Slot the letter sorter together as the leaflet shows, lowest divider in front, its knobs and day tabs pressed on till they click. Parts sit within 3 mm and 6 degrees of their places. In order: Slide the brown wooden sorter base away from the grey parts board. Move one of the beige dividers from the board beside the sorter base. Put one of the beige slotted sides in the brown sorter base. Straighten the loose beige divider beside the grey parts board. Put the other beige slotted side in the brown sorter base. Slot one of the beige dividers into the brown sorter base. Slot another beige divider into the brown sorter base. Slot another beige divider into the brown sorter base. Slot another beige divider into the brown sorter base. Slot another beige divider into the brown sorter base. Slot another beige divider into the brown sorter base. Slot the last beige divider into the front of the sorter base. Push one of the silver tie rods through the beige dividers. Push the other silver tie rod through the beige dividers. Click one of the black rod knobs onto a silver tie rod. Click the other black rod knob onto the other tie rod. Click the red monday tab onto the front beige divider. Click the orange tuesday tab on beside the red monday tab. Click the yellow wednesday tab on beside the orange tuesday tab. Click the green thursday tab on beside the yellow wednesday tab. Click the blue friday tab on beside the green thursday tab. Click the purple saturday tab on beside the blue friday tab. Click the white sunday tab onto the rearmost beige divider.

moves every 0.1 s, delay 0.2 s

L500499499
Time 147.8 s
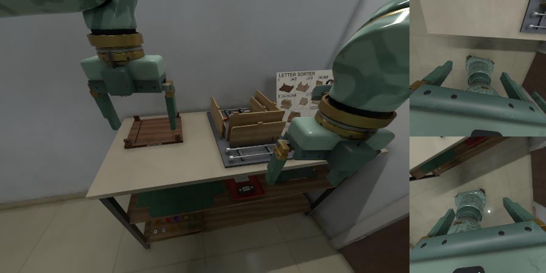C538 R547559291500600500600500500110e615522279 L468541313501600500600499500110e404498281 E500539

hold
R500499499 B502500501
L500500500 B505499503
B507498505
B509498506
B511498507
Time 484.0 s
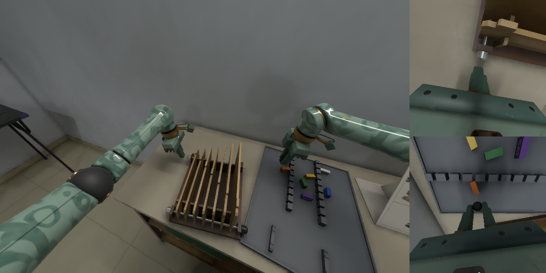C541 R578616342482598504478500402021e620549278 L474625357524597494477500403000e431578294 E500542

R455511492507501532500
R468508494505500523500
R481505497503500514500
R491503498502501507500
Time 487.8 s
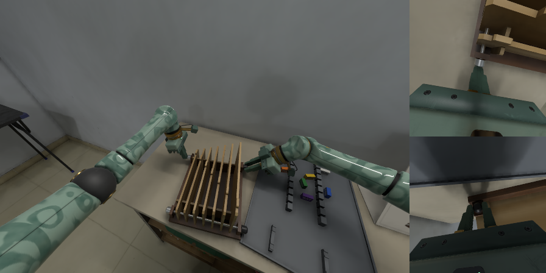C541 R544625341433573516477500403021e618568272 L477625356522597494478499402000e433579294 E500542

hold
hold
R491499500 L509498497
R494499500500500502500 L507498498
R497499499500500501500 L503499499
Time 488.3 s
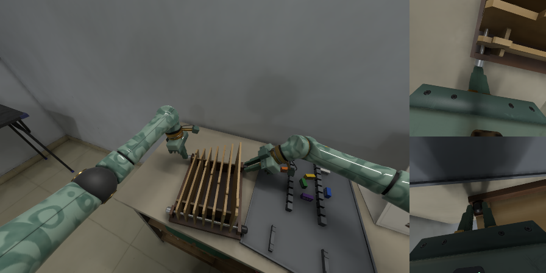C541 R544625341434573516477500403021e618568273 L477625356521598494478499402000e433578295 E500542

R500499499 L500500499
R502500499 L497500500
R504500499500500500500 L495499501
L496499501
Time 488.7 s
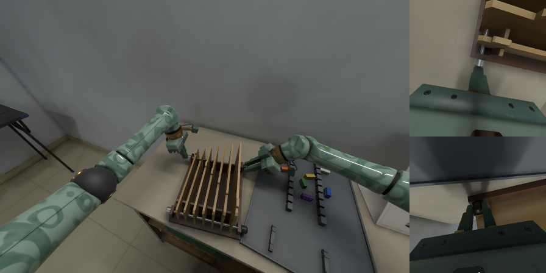C541 R544625341434573515477500403021e618568273 L477624356523597494478499403000e433579294 E500542

hold
L500500499
hold
hold
hold
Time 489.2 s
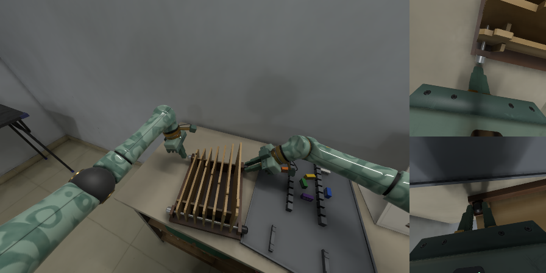C541 R545625341433573515477500403021e618568272 L476625356524597494477499403000e432578294 E500542

R500499499500500500500
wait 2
R501500500
R501500500500500500511
hold
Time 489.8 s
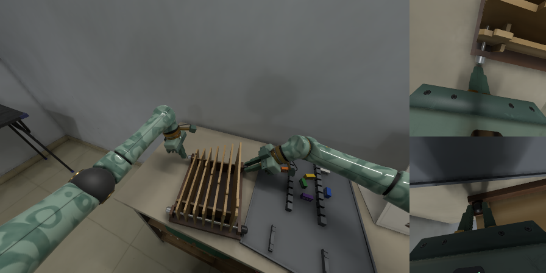C541 R545625341433573515477500403021e618568273 L476625356524597494478499403000e432579294 E500542

hold
R505498498 L495498500
R512496497 L489497501500500499500
R519489494500501498500 L484486497499500493500
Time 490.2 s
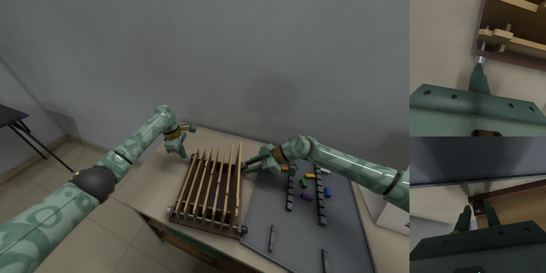C541 R545625341433573515477500403032e618568273 L476625356524597494477499403000e432579294 E500542

R525481491499504497500 L482471490497501486500
R532482481497513492500 L481455483495503479500
R541491469494524485500 L483445478493504474500
R546497460491531481500 L484439475492504472500
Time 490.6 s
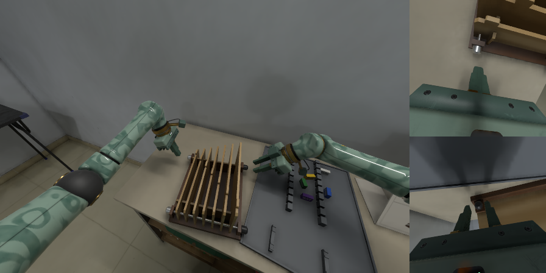C541 R554619338437575518473500404032e623564268 L469617354536593491477500403000e425579293 E500542

R547500457488533481500 L484438475491504471500
R547502456485534483500 L484442477491503473500
R548502454483534484500 L485447480492503475500
R548502453481534486500 L488458484493503481500
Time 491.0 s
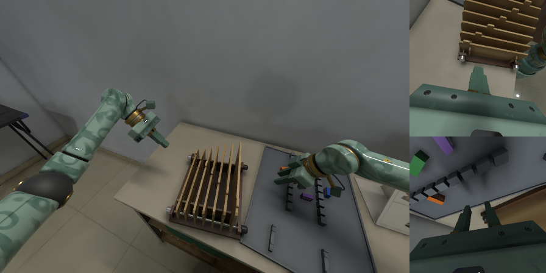C541 R572618322468591527435500424032e633553254 L463592345568570480472500404000e409576289 E500542

R546502452480533488500 L493472489495502488500
R543501455480531491500 L497485494497501493500
R536500460482527494500 L499494497
R526500470486521496500
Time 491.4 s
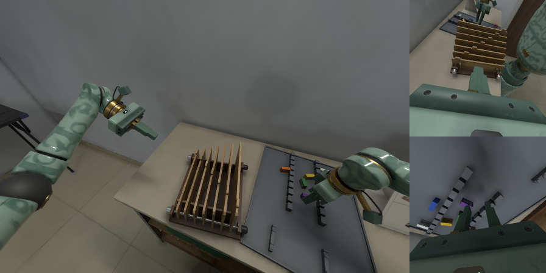C541 R592619303495599511407499463032e637546243 L459577339582551474469500405000e401573286 E500542

R516500479490513498500
R509500489494507499500
hold
hold
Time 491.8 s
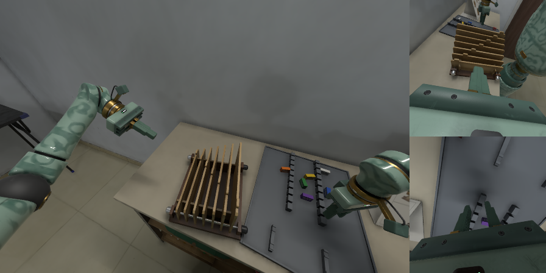C541 R601619292500600494401500489032e638543237 L458577338582550473469500405000e400573286 E500542

hold
R500500499
B500506495
B499518486
B499530475
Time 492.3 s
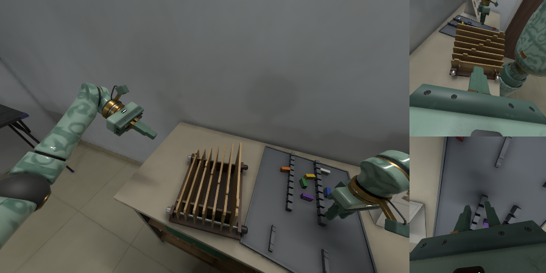C541 R602619291500600493400500490032e638542237 L458577338582550473469500405000e400573286 E500542

B498537470
B498534472
B499523481
hold
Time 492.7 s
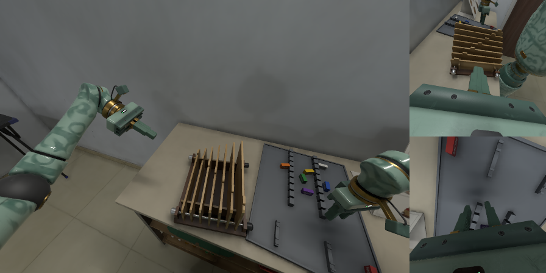C541 R602619291500600493400500490032e639542237 L458577339582550473469500405000e400573286 E500542

hold
hold
hold
hold
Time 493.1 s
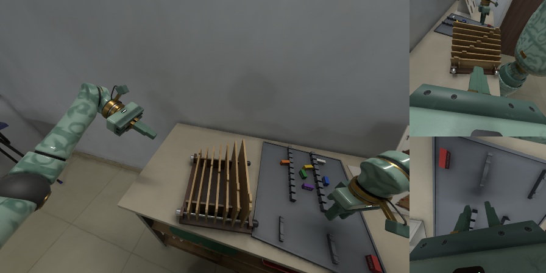C541 R602619291501600493400500490032e638542237 L458577338582550473469499405000e400573286 E500542

hold
hold
hold
hold
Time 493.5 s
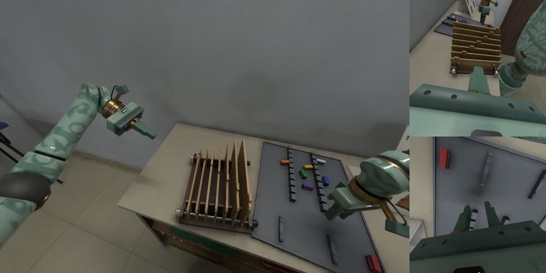C541 R602619291500600493400500490032e638542237 L458577338582550473469500405000e400573286 E500542

R503499496502496500519
R506499492504492501500
R512498484507484502500
R517498477511477503500
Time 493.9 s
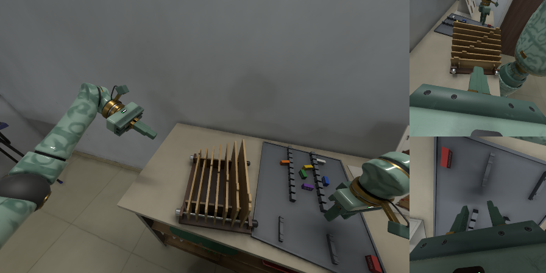C541 R603619290501600495401500486051e639542236 L458577338582550473469499405000e400573286 E500542

R521497471514471505500
R523496468514467508500
R523495466513466510500e485468447
R522495467513467510500e483478454
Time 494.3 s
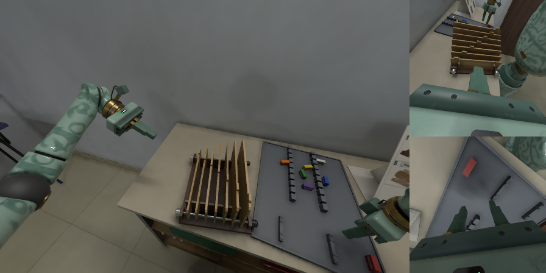C541 R610618281494599509412499453051e638531220 L458577339582550473469500405000e400573286 E500542

R520496470512469510500e486489465
R517496472510471511500e489498473
R513496479507478509500
R508498486504485506500
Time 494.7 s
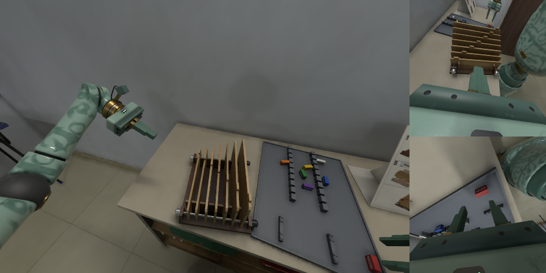C541 R619616267474595518442500419051e632521201 L458577339582550473469500405000e400573286 E500542

R503499493501492503500
hold
hold
hold
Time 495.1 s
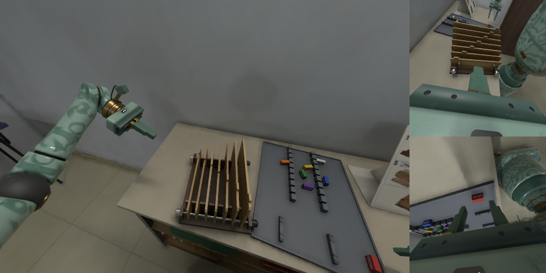C541 R622615262463591517458500409051e630522196 L458577338582550473469500405000e400573286 E500542

hold
R498505500
R495511501
R493518503500500501500
R491522504499500501500
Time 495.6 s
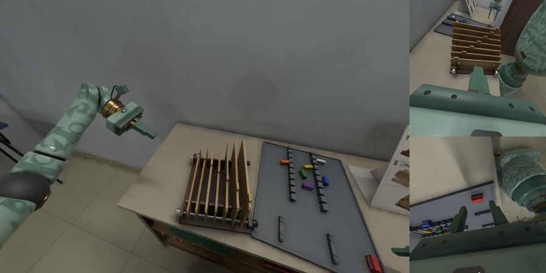C541 R621617262463591517458500409051e631522196 L458577338582550473469500405000e400573286 E500542

R491522504
R492519503
R493515503
R494512502
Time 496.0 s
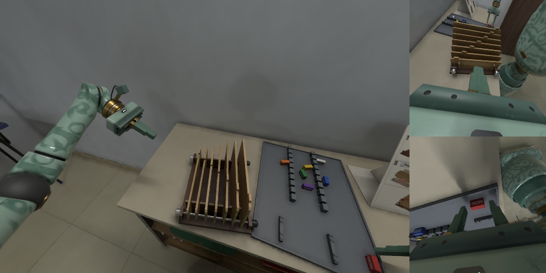C541 R618625263462591516458498409051e633526202 L458577338582550473469500405000e400573286 E500542

R497507501
hold
hold
R500500499500500500460
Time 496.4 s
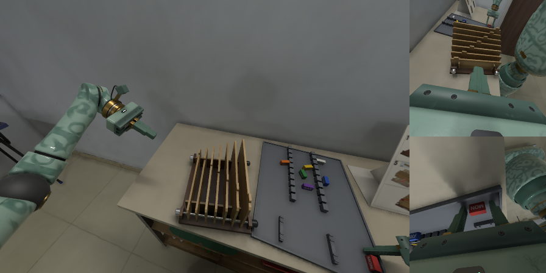C541 R616630264462591516458498409051e635528205 L458577338582550473469500405000e400573286 E500542

R500500500500500500460
R500500500500500500460
R500500500500500500490
R500500499500500500490
R500500499500500500490
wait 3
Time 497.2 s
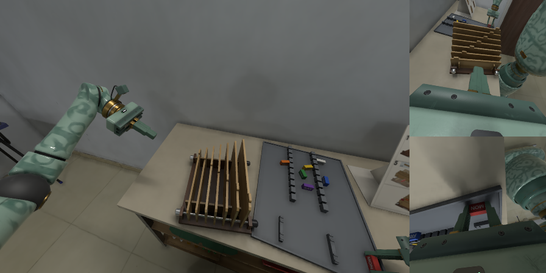C541 R616630264462591516458499409034e635528205 L458577338582550473469500405000e400573286 E500542

hold
R499493500
R497486502
R488478508499499499500
R476472516499498498500e499495501
R465469523498497498500e502499508
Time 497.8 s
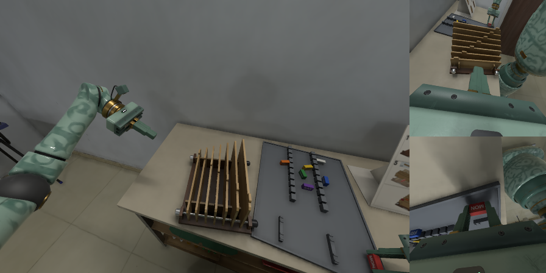C541 R615626265462591516458499409034e634527204 L458576338582550473469500405000e400573286 E500542

R459469529498497497500e506504517
R456471531497497497500
R456471531497497497500
R455471531497496497500
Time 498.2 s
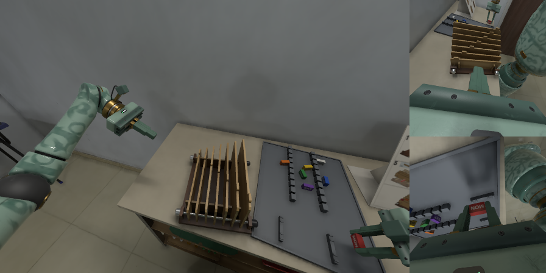C541 R600614275466593512462497408034e635526207 L458577339582550473469500405000e400573286 E500542

R455471531498496497500
R455473531498497497500
R455473531498497497500
R454474532498497497500
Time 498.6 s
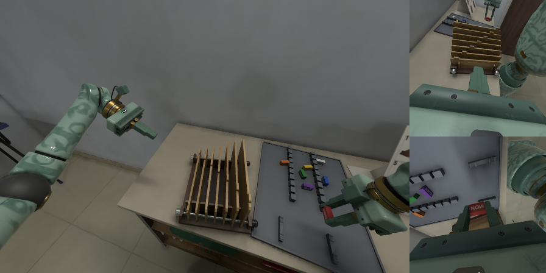C541 R582602289470595506466495406034e639534224 L458577339582550473469500405000e400573286 E500542

R454476532497496497500
R453478533497496496500e471516576
R452479533498496496500e464505573
R451481533498497496500
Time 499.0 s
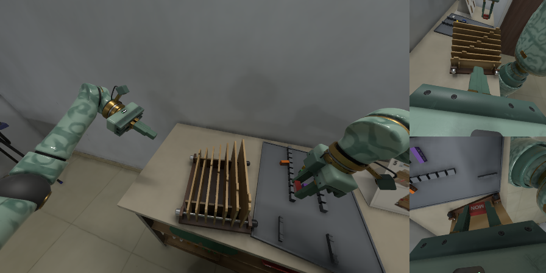C541 R563592302474596501470493405034e634546253 L458577339582550473469500405000e400573286 E500542

R451484533498497496500
R451485534498496496500
R451487534498496496500
R450489535498497497500
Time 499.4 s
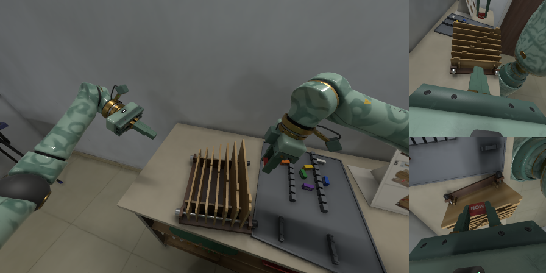C541 R543584316480598496474491404034e618546281 L458576338582550473469500405000e400572286 E500542

R450491535499497497500
R450492535499496496500
R450493535499496496500
R450496535499497497500
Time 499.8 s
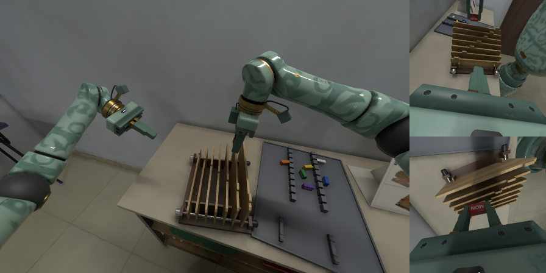C541 R522580331486599492478489403034e594540298 L458576338582550473469499405000e400572286 E500542

R451502535499497497500
R457518532499497497500
R464535527500497498500
R479545517501498499500
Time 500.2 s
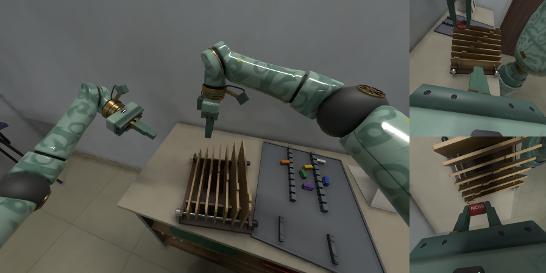C541 R502580345492599487482486403034e565533306 L458576338582550473469500405000e400572286 E500542

R491546508
R499536503
R500523501
R501511500
